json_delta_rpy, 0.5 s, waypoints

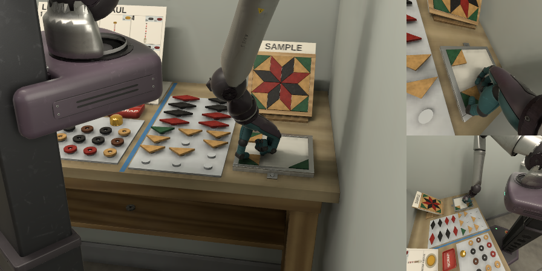R 450 -26 5, -10 2 -99, 98 -18 -10, 20, tips 17 21 107, 17 70 108, 6 43 69, -10 41 62, -21 40 56. Base. Camera -315 -735 608, 57 68 -46, 76 -65 0

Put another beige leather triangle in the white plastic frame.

{"arm": {"position": {"x": -4.5, "y": 0.6, "z": -0.6}, "grip": 0.22, "thumb": {"thumb_x": 0.0, "thumb_y": 0.5, "thumb_z": -1.0}, "index": {"index_x": 0.0, "index_y": 1.6, "index_z": 0.0}, "middle": {"middle_x": 0.0, "middle_y": 0.0, "middle_z": 4.3}, "ring": {"ring_x": 0.0, "ring_y": -0.1, "ring_z": 3.4}, "little": {"little_x": -0.2, "little_y": 0.0, "little_z": 2.9}}, "base": {"forward": -0.1, "left": 0.0, "turn_left": 0.0}}
